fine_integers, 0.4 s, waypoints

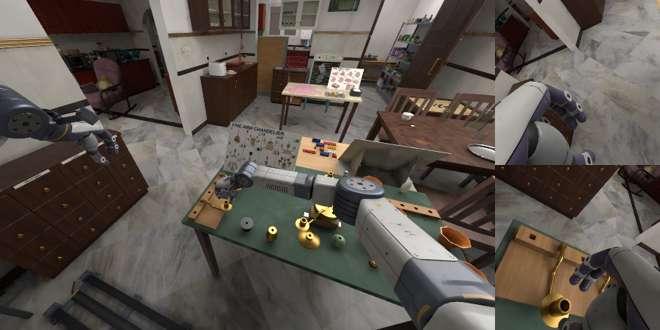R 605 97 892, 0 3 -100, 58 82 2, 42, tips 15 18 124, 24 76 125, 6 76 125, -10 40 66, -21 39 60. L 538 421 1179, 9 1 -100, -98 -18 -9, 34, tips 15 -22 124, 24 -71 125, 7 -71 126, -10 -40 66, -21 -39 59. Base. Head 0 40. Camera 135 -1 1476, 77 0 -64, 0 -100 0
60535,9664,89163,-9479,-29907,-412,4245,1488,1822,12395,2418,7569,12520,585,7566,12504,-974,3991,6590,-2136,3871,5965,53804,42115,117888,-23610,19701,-934,3388,1483,-2238,12438,2407,-7148,12526,673,-7106,12567,-988,-3987,6605,-2141,-3871,5946,0,0,0,-18,6934

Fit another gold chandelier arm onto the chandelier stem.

60762,9516,85209,-9503,-29902,-420,4255,1500,1801,12396,2415,7574,12518,582,7570,12500,-972,4066,6531,-2113,3874,5973,53825,42140,117844,-23608,19708,-936,3381,1495,-2244,12439,2400,-7142,12485,676,-7100,12570,-992,-3979,6606,-2117,-3873,5947,-1,1,-2,-18,6934
